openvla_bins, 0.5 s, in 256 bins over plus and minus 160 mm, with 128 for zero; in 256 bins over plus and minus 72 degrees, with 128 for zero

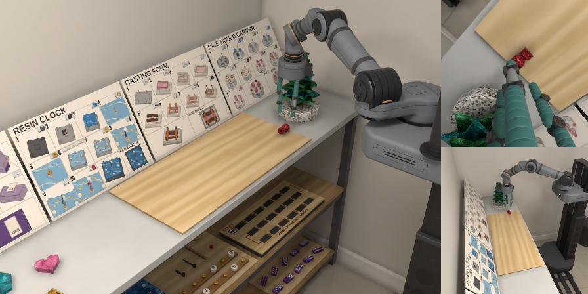R 253 -139 2115, -1 85 52, -64 39 -66, 49. Base. Camera 1075, 1 -85 -52

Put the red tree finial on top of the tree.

130 156 144 128 127 127 98 128 128 128
